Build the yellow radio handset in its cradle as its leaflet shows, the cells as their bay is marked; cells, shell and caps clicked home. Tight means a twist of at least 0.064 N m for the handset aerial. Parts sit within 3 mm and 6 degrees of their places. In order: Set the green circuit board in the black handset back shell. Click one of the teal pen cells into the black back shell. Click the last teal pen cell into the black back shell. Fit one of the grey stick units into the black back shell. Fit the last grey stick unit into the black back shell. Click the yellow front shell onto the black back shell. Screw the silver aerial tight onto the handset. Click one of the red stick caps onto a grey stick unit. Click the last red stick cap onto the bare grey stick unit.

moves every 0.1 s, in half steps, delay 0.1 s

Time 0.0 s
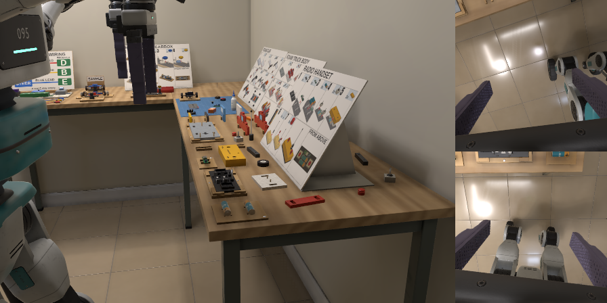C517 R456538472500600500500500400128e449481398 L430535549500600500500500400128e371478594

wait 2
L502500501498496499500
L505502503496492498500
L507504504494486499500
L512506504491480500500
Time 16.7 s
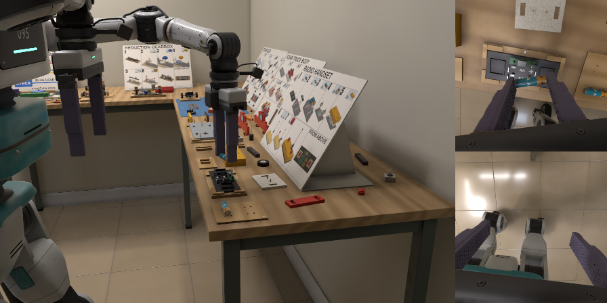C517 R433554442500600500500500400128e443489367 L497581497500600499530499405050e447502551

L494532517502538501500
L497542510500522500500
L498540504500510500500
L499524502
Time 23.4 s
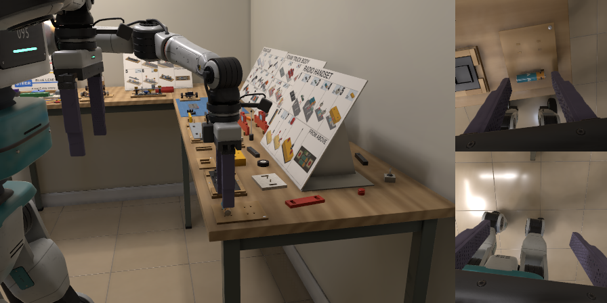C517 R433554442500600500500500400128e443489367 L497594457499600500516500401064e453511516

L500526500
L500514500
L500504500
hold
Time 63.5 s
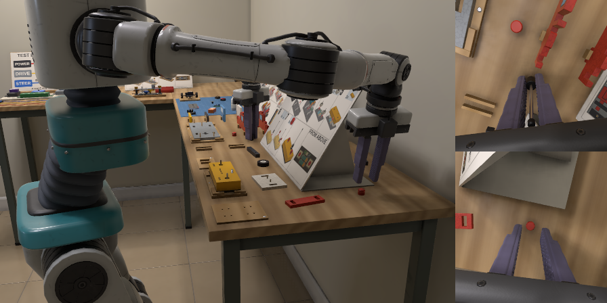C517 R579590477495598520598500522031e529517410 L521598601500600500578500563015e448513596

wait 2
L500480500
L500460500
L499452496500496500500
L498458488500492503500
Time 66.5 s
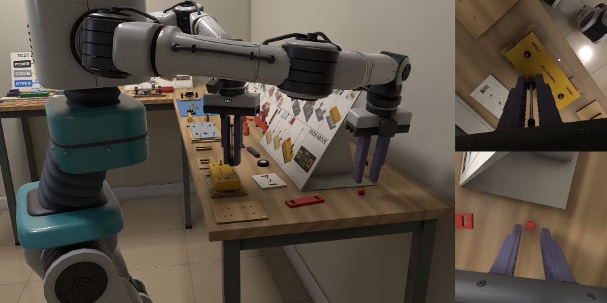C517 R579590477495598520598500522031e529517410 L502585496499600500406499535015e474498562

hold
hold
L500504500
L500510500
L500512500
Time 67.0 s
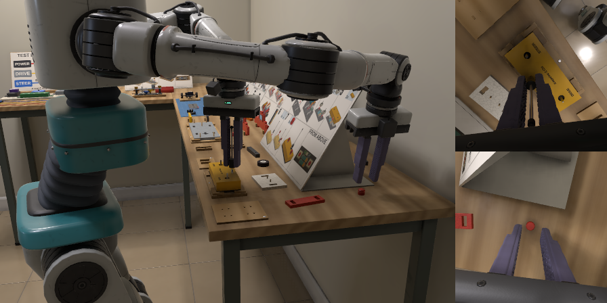C517 R579590477495598520598500522031e529517410 L502586495499600500407499536015e474498562

L500510500
L500510500
L500510500
hold
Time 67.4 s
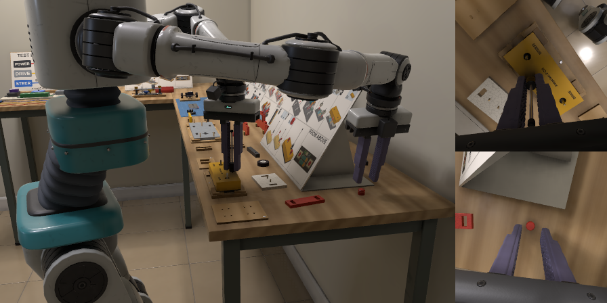C517 R579590477495598520598500522031e529517410 L502588495499600500407499536015e474500562

hold
L500504500499536498500
L500504500499572498500
L500504500500594500500
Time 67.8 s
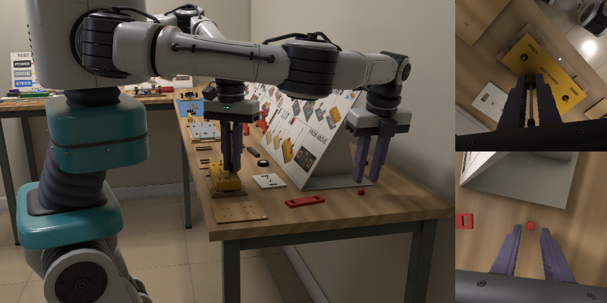C517 R579590477495598520598500522031e529517410 L502588495500600500419500559015e474500562

L500504500500606500500
L500504500500612500500e500502500
L500504500500614500500
L500504500500612500500
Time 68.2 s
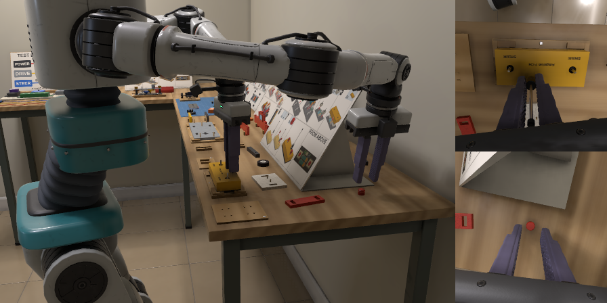C517 R579590477495598520598500522031e529517410 L502588495500600500499500600015e474501562

L500504500500612500500
L500502500500614500500
L500502500500614500500
L500502500500612500500
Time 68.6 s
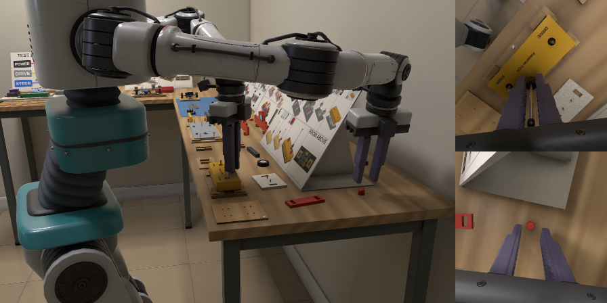C517 R579590477495598520598500522031e529517410 L502588495500600500568500574015e474502563

L500502500500612500500
L500502500500612500500
L500502500500612500500e500496500
L500502500500612500500
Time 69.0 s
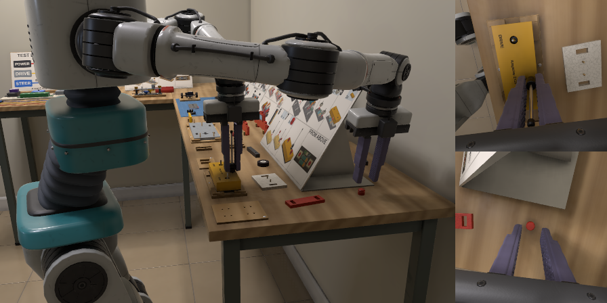C517 R579589477495598520598500522031e529517410 L502588495500600500599500487015e474503563

L500502500500612500500
L500502500500612500500
L500502500500612500500
L500502500500610500500
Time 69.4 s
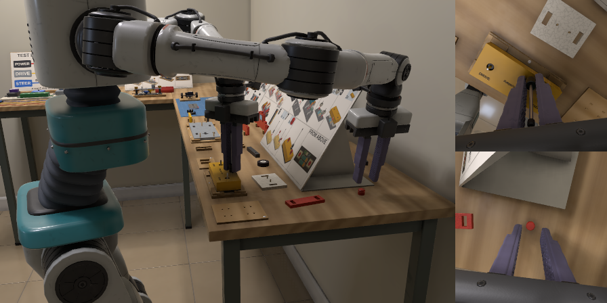C517 R579590477495598520598500522031e529517410 L502589495500600500555500417015e474503563

L500502500500610500500
L500502500500612500500
L500502500500612500500
L500502500500612500500
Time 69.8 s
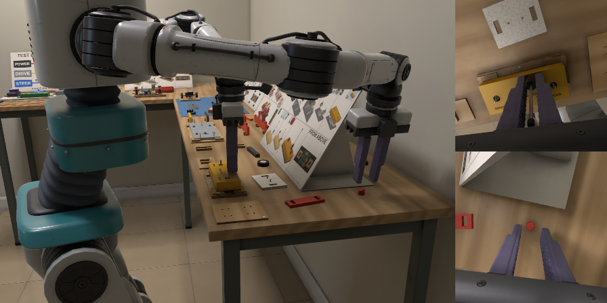C517 R579590477495598520598500522031e529517410 L502589495500600500484500401015e474504563

L500502500500610500500
L500502500500598500500
L500502500500582500510
L500502500500548500509
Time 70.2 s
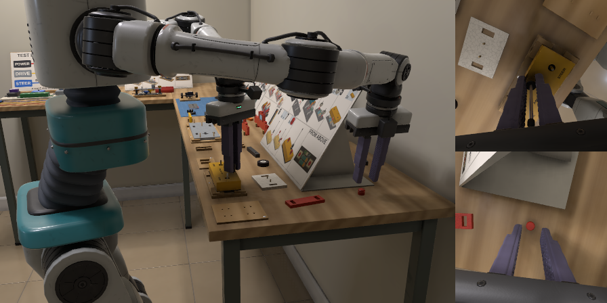C517 R579590477495598520598500522031e529517410 L502589495500600500419500442015e474505563

L500502500500516500500
hold
hold
hold
hold
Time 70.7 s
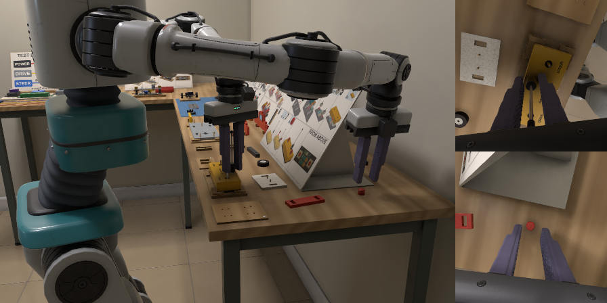C517 R579590477495598520598500522031e529517410 L502589495500600500417500444024e474505563

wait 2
L500500500500466500500
L500500500500430500500e500490497
L500500500500408500500
L500500500500398500500
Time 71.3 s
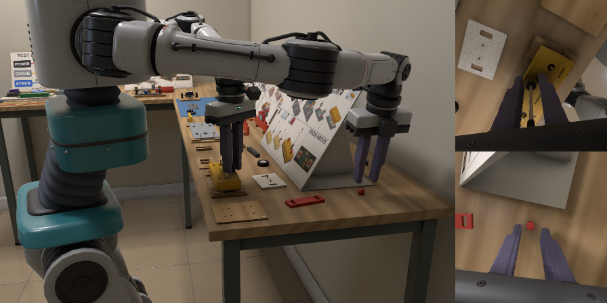C517 R579590477495598520598500522031e529518410 L502589496500600500450500414024e474504563

L500498500500394500500
L500500500500392500500
L502500499500392500500
L502500499500392500500
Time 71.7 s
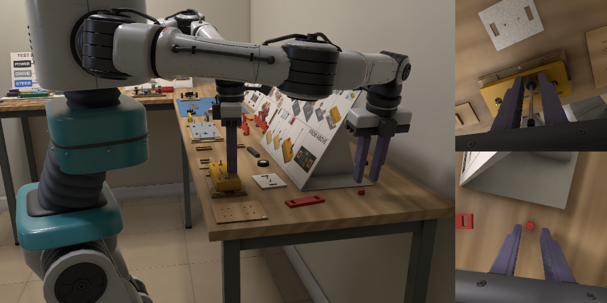C517 R579590477495598520598500522031e529517410 L502589495500600500519500402024e474503563

L500500500500392500500
L500500500500394500500
L500500500500394500500
L500500500499392498500
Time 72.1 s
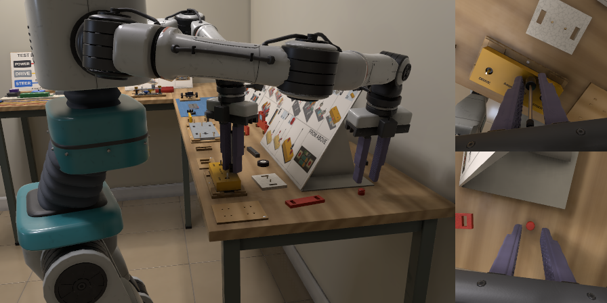C517 R579590477495598520598500522031e529517410 L502589495500600500590501456024e474503562

L500500500499392498500
L500500500500392500500
L500500500500392500500
L500500500500392500500
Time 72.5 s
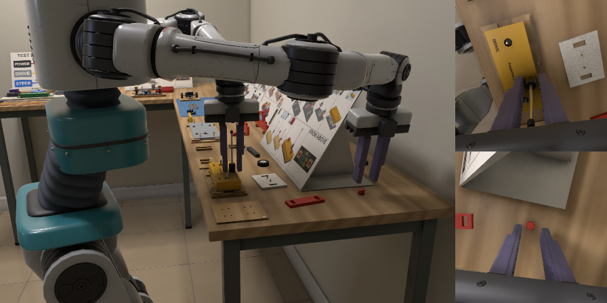C517 R579590477495598520598500522031e529517410 L502589495500600500596500527024e474503563

L501500502500392500500
L501500502500394500500
L500500500500394500500
L500500500500392500500
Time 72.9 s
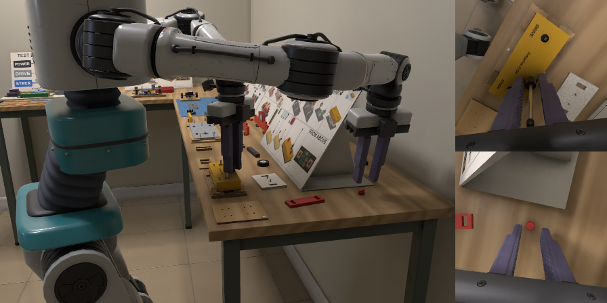C517 R579590477495598520598500522031e529517410 L502589495500600500537500593024e474502563

L500500500500392500500e500490500
L500500500500392500500
L499502498500392500500
L499502498500394500500
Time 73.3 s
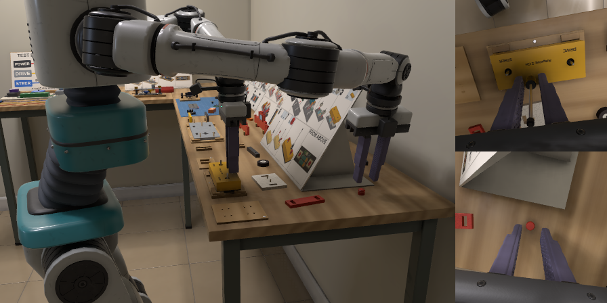C517 R579590477495598520598500522031e529517411 L502589495500600500456500590024e474501562

L500498500500404500500
L498498501500420500485
L498500501500454500500
L500502500500484500500
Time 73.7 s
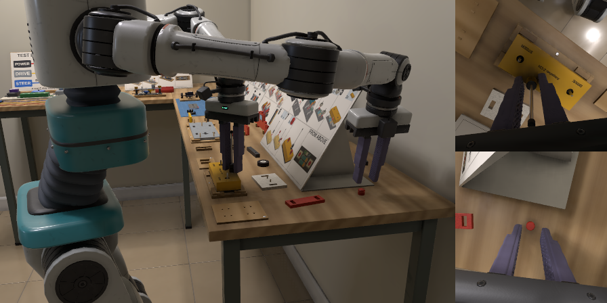C517 R579590477495598520598500522031e529517411 L502589495500600500415500553024e474500562

hold
hold
hold
L500500500500506500494
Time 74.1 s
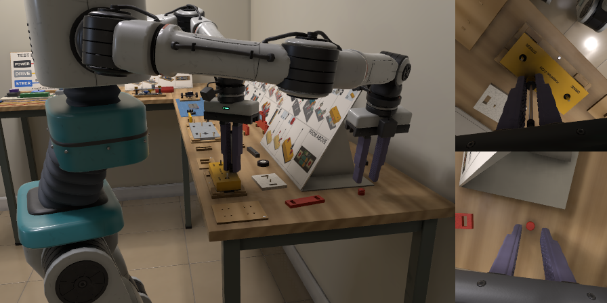C517 R579590477495598520598500522031e529517411 L502589495500600500414500551015e474500562

L500500500500536500500
L500500500500568500500
L500500500500590500500
L500500500500602500500
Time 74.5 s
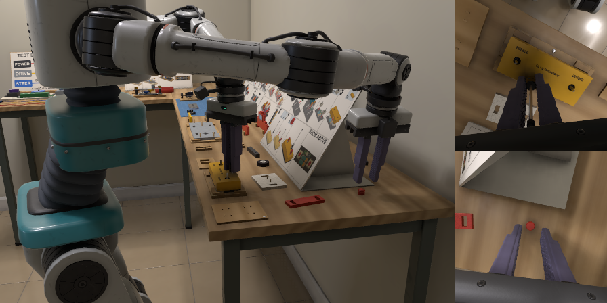C517 R579590477495598520598500522031e529517410 L502589495500600500445500583015e474501563

L500500500500606500500
L500500500500608500500
L500500500500608500500e500496497
L500500500500608500500
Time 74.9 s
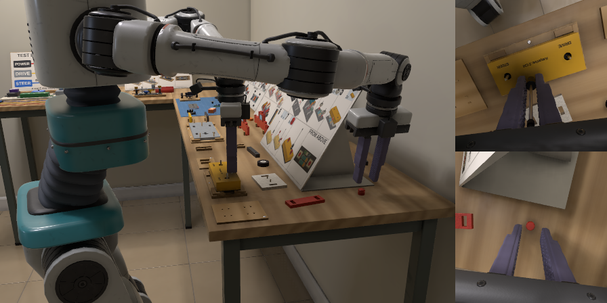C517 R579590477495598520598500522031e529517410 L502589495500600500523500597015e474502563

L500500500500608500500
L500500500500608500500
L500500500500608500500
L500500500500608500500
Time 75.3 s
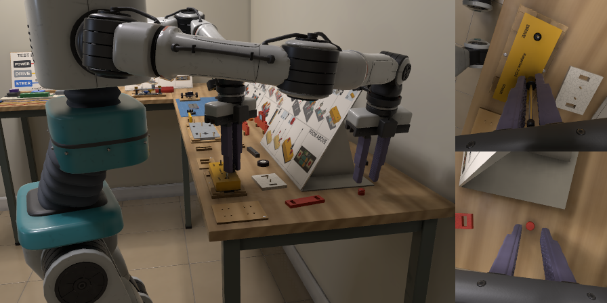C517 R579590477495598520598500522031e529517410 L502589495500600500587500548015e474503563

L501500502500608500500
L501500502500608500500
L502500499500608500500
L502500499500608500500
